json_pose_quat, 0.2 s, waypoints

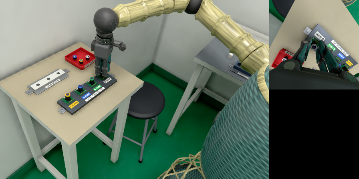R 690 75 855, 0 0 -100, -40 92 0, 24. Base. Camera 230 625 1480, 33 -63 -71, -80 -59 15
{"arm": {"position": [0.690, 0.075, 0.855], "rotation": [0.000, -0.206, 0.979, 0.002], "gripper": 0.024}, "base": [0.000, 0.000, 0.000]}

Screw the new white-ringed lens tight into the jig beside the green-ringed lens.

{"arm": {"rotation": [0.000, -0.231, 0.973, 0.002], "gripper": 0.009}}
